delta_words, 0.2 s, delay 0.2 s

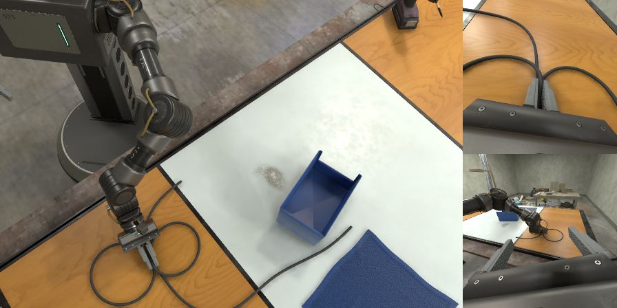R -585 948 577, 82 17 -55, -51 -21 -83, 110. L -184 1267 256, 39 57 -72, -88 1 -47, 9. Camera 1312, 3 90 44, 100 -4 0

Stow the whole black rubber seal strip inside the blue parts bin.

R right 0 L left 5 up 41 away 7 tipnear 1 cw 3 close 9
